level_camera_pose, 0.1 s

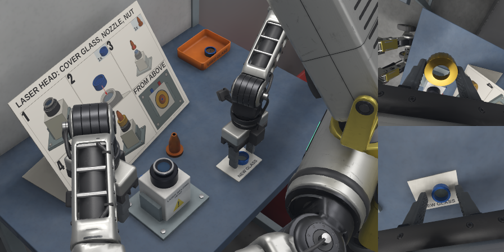R 121 1016 858, 0 100 0, 68 0 74, 53. L -144 807 565, 0 100 0, -86 0 51, 55. Base. Camera 1039, 0 73 68, 100 0 0
R530754464500600500568500574053 L464702391500600500414500551055 B500500500

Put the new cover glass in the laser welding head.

R531754464500600500568500574026 L464702391500600500414500551043
